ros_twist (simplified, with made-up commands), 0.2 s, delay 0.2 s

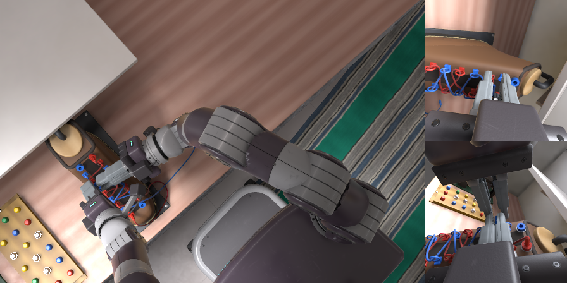R 468 124 1074, 29 94 -20, 70 -6 71, 5. L 474 158 1072, 71 -5 -70, 70 -6 71, 15. Base. Camera 258 -5 2266, 8 -9 -99, -73 -69 0

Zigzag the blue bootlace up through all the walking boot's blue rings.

right_twist: {linear: {x: 0.025, y: -0.014, z: 0.011}, angular: {x: -0.39, y: 0.06, z: -0.38}}
right_gripper: {position: 0.000}
left_twist: {linear: {x: 0.036, y: 0.023, z: 0.001}, angular: {x: -0.30, y: 0.02, z: -0.32}}
left_gripper: {position: 0.015}
cmd_vel: {linear: {x: 0.000, y: 0.000}, angular: {z: 0.00}}
